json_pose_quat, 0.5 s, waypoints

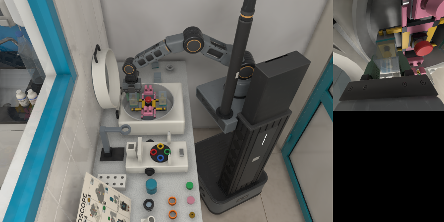R 254 546 150, -18 8 -98, -41 -91 0, 44. Base. Camera -785 834 1228, 60 -28 -75, -43 -90 0
{"arm": {"position": [0.254, 0.546, 0.150], "rotation": [0.020, -0.973, 0.209, 0.097], "gripper": 0.044}, "base": [0.000, 0.000, 0.000]}

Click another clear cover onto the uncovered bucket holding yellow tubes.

{"arm": {"position": [0.254, 0.546, 0.155], "rotation": [0.020, -0.973, 0.209, 0.093], "gripper": 0.034}}
